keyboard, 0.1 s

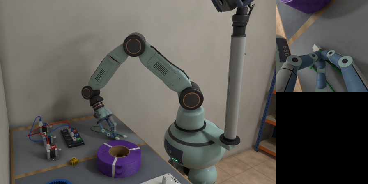R -96 526 958, 53 75 -39, -62 66 43, 0, tips 0 -8 146, 6 1 148, -6 1 148. Base. Camera 552, 2 29 96, 100 -6 0

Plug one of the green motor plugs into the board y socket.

> r7 thumb 0 1 -1 index -1 -1 -1 middle 1 -1 -1
